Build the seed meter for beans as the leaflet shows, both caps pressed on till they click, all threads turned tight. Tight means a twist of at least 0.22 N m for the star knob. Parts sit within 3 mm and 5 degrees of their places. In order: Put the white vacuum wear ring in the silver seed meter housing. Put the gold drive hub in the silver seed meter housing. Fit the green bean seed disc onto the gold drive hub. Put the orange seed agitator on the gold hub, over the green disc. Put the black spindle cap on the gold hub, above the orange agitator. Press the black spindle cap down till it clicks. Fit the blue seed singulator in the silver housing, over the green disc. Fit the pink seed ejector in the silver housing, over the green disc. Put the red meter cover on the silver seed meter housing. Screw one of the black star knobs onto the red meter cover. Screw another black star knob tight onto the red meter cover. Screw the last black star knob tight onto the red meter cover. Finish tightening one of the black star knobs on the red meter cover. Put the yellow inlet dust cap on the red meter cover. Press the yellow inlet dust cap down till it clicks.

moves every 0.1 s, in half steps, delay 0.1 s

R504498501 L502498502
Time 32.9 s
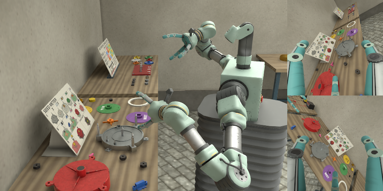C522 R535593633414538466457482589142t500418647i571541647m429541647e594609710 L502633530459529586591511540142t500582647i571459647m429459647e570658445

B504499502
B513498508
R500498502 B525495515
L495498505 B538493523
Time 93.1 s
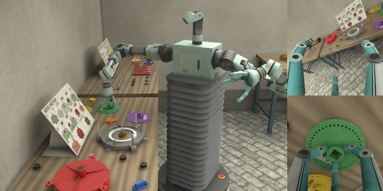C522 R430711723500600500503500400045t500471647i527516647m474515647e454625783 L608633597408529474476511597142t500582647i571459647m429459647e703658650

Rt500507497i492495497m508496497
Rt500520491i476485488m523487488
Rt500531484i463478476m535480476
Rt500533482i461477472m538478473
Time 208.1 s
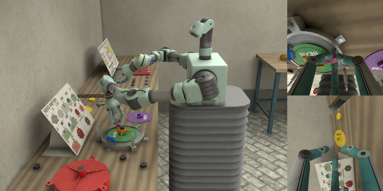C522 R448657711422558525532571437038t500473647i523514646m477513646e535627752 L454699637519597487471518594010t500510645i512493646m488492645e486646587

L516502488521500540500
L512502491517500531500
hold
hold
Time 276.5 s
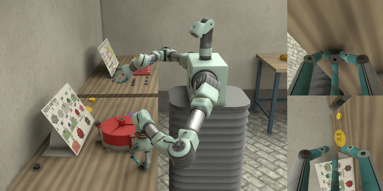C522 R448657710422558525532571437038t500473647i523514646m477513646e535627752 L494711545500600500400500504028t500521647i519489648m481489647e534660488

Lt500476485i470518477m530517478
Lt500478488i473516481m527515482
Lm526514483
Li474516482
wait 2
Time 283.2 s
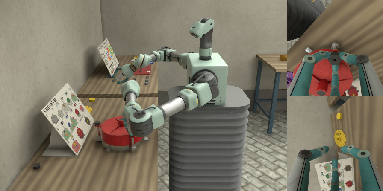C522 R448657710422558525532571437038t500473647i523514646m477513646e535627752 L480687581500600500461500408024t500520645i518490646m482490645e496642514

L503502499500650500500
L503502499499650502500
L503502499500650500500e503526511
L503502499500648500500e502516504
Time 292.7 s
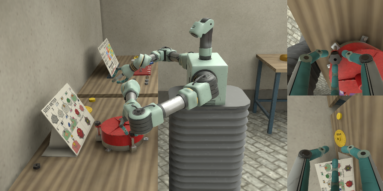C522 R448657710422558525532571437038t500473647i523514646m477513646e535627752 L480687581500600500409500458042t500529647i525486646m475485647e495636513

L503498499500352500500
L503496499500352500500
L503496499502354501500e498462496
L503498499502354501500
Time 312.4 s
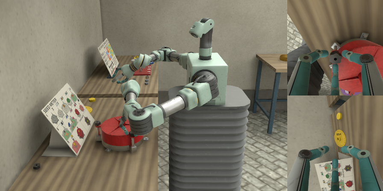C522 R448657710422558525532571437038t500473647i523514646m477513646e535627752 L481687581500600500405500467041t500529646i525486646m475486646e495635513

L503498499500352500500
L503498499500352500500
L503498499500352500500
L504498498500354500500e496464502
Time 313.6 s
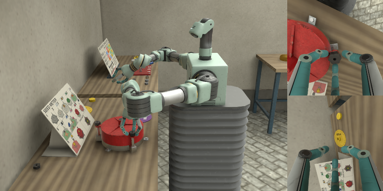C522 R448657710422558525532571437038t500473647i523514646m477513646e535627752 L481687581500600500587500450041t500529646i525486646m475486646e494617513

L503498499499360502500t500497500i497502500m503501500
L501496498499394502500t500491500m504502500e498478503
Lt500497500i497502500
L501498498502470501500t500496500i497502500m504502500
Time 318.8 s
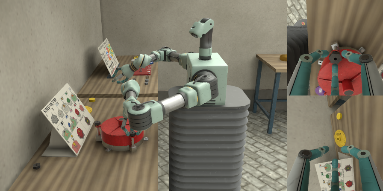C522 R448657710422558525532571437038t500473647i523514646m477513646e535627752 L481687581500600500435500424040t500528646i524486647m476486646e494631512

L501498498500348500500
L501498498500348500500e496464502
L501498498500348500500
L503498499500348500500
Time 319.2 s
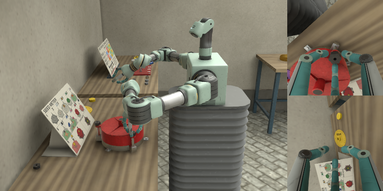C522 R448657710422558525532571437038t500473647i523514646m477513646e535627752 L481687581500600500507500400040t500528646i525486647m476486646e494625512

L503496499502354501500t500497501i496502500m502502501
L503496499499390502500t500489501i489506500m509506501
L503496499500432500500t500489500m510506500
Lt500494499i497502499m506503499
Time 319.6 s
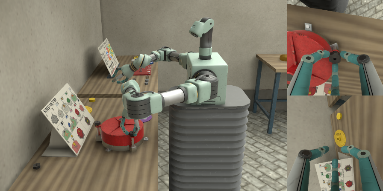C522 R448657710422558525532571437038t500473647i523514646m477513646e535627752 L481687581500600500565500424030t500522648i520488648m479488648e494620513

Lt500489494i484509491m515509491
Lt500480488i472515481m526516482
Lt500478487i471516480m527517481
Lt500478487i470516479m528517480
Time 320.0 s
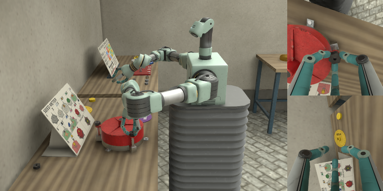C522 R448658710422558525532571437038t500473647i523514646m477513646e535627752 L481687581501600500569499427027t500521646i519490646m482489646e494620513

Lt500475485i467517476m530519477
Lt500476486i468516477m529518478
Lt500479489i472514481m526516482
Lt500477487i469516478m528518479
L502492497t500480489i472514482m525516483
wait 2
L501492498499540502500t500476486i468517476m530519477
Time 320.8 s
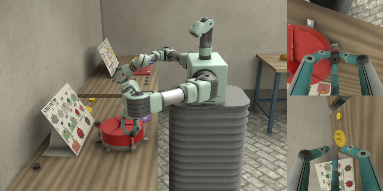C522 R448657710422558525532571437038t500473647i523514646m477513646e535627752 L481687581501600500569500427027t500521646i519489646m481489646e494620512

L501492498499580502500t500473484i465519473m533521474e499522502
L501492498499614502500t500472483i463520471m535521472e500534500
L502492497500630500500i463519471
L502492497500636500500
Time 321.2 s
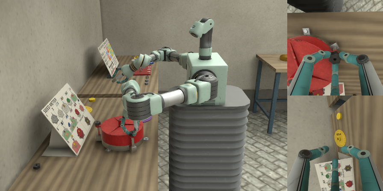C522 R448657710422558525532571437038t500473647i523514646m477513646e535627752 L481687581500600500530500405026t500520645i519489646m482489646e494624512

L503492499500638500500
L503492499500638500500
L503492499500632500500e502534501
L503492499500598500500e501526503
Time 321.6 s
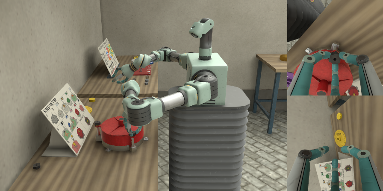C522 R448657710422558525532571437038t500473647i523514646m477513646e535627752 L481687581500600500461500408026t500520645i518488646m481490646e494629512

L503490499500560500500e500520504
Li466522471m537519471e499506502
hold
hold
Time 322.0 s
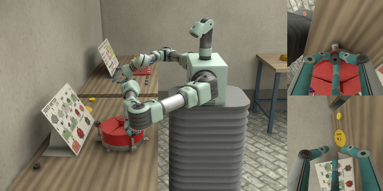C522 R448657710422558525532571437038t500473647i523514646m477513646e535627752 L481687581500600500439500421026t500520645i516487646m479491646e495631512

Li468523472m539517470
L502492501500510500500
L502492501500548500500
L502492501500584500500
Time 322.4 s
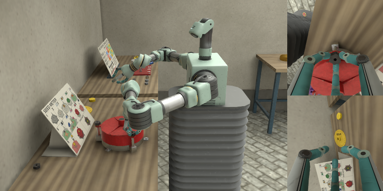C522 R448657710422558525532571437038t500473647i523514646m477513646e535627752 L481687581500600500435500424026t500520645i516487646m479491646e495632512

L502492501500584500500i468524472m539517470
hold
L502490501499530502500
Li470526472m541515471
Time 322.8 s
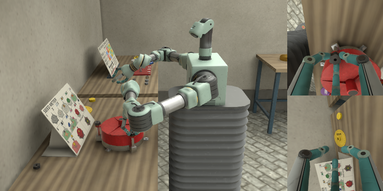C522 R448657710422558525532571437038t500473647i523514646m477513646e535627752 L481687581500600500414500450027t500520645i515486646m478492646e495634512

hold
Li470527472m541514470
L502492501500510500500
L502492501500548500500i471528472m542513470e501518503
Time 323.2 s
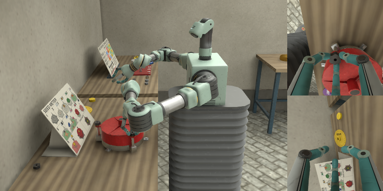C522 R448657710422558525532571437038t500473647i523514646m477513646e535627752 L481687581500600500412500452027t500520645i515487646m478492646e495634512

L502492501500586500500e501528505
L503492502500586500500e501528505
L503492502500562500500e499520509
Lt499472483i472530472m543511470
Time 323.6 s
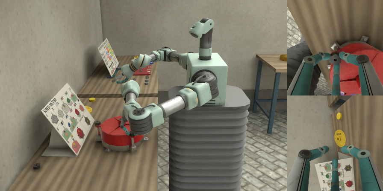C522 R448657710422558525532571437038t500473647i523514646m477513646e535627752 L480687580500600500401500485027t500520645i514486646m477493646e495638513

hold
Lt499472483i474532472m545509469
hold
Lt499478488i476525478m538510476
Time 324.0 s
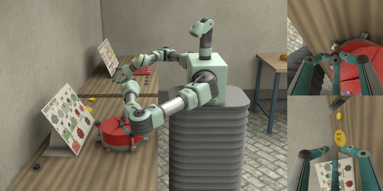C522 R448657710422558525532571437038t500473647i523514646m477513646e535627752 L480687580500600500401500489027t500520645i514485645m477493646e495638513

Lt500492497i492509495m513504495
Lt500501500i501500500m499500500
Lt500502500i502499500m499499500
Lt500503500i503499500m499498500
Lt500503500i503499500m498497500
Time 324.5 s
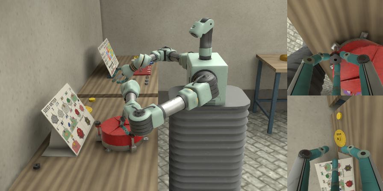C522 R448657710422558525532571437038t500473647i523514646m477513646e535627752 L480687581500600500400500491033t500524646i516483646m474493647e495638513

Lt500507500i510498500m496494500
Lt500508500i511500500m498494500
Lt500505500i508501500m499495500
Lm500497500
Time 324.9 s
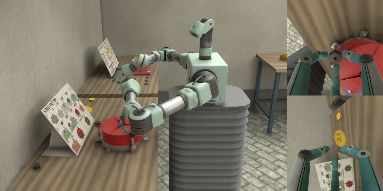C522 R448657710422558525532571437038t500473647i523514646m477513646e535627752 L481686581500600500400500491047t500532646i526483646m472487647e495638513

L501494498
L503482499
L501462498
L503440499
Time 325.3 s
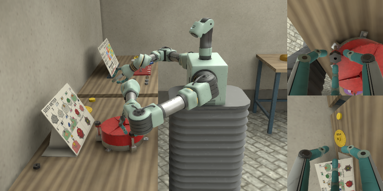C522 R448657710422558525532571437038t500473647i523514646m477513646e535627752 L481686581500600500400500491048t500532646i527484646m472485647e495637513

L501424494499500502500
L492430477498500508500
L479446451493500517500
L465460420489498528500
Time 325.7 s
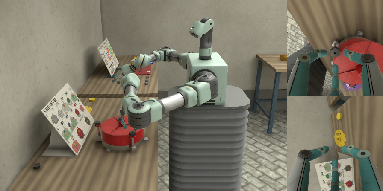C522 R448657710422558525532571437038t500473647i523514646m477513646e535627752 L480676580498600499400498491048t500532646i527484646m472485647e495628511

L455466394485498538500
L448466378481498545500e558498427
L445466371480498546500e565510427
Re497506498 L443466370479498548500e570518427
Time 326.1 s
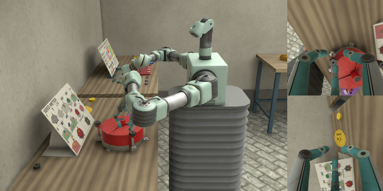C522 R448657710422558525532571437038t500473647i523514646m477513646e535627752 L472671565480598492403479491048t500532646i527484646m472485647e503626501

L441466369479498548500
L441468369481498549500
L441466369481496549500
L441466369481496549500
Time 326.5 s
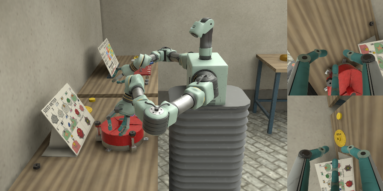C522 R448657710422558525532571437038t500473647i523514646m477513646e535627752 L463666545457589483411455494048t500532646i527484646m472485647e514629490

L444466369481496549500
L444466369479498548500
L443466370479498548500
L448470385482500543500
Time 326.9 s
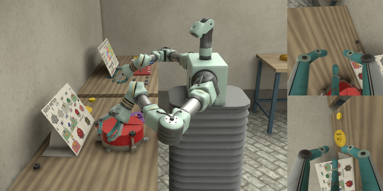C522 R448657710422558525532571437038t500473647i523514646m477513646e535627752 L453661526437574474424435497048t500532646i527484646m472485647e528634482

L456474403485500538500
L471480435490500526500
hold
hold
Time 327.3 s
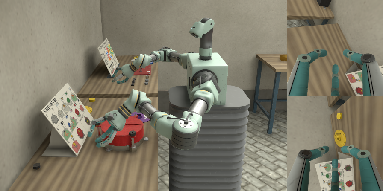C522 R448657710422558525532571437038t500473647i523514646m477513646e535627752 L446658511425559469437422502048t500532646i527484646m472485647e537634478

hold
hold
hold
hold
hold
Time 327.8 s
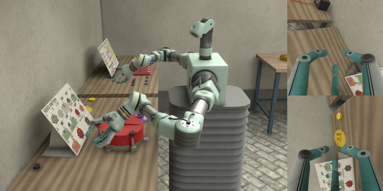C522 R448657710422558525532571437038t500473647i523514646m477513646e535627752 L445657510424557468439421503048t500532646i527484646m472485647e537634478

L503500502
hold
hold
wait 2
L502498501 B499501498
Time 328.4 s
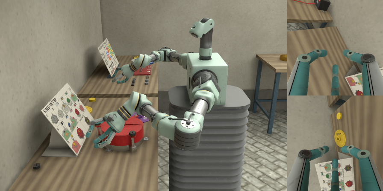C522 R448657710422558525532571437038t500473647i523514646m477513646e535627752 L445657510424557468439421503048t500532646i527484646m472485647e537634478

B497504493
B495508484
B492513474
B489517465
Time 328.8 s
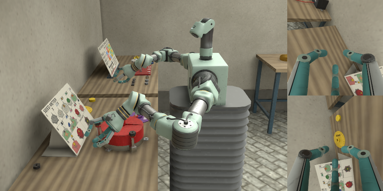C522 R453658713423558528530571436038t500473647i523514646m477513646e542627751 L443657513423557471439421505048t500532646i527484646m472485647e534634477

B486522457
B483526449
B481530441
B480533435
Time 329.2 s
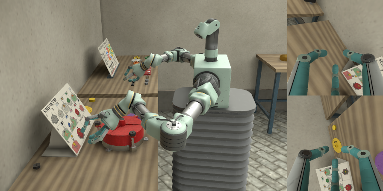C522 R473657719428558538521571433038t500473647i523514646m477513646e567627745 L436657523420557482440421513048t500532646i527484646m472485647e521634474

B478536429
B477539424
B475542418
L503498496 B475544415
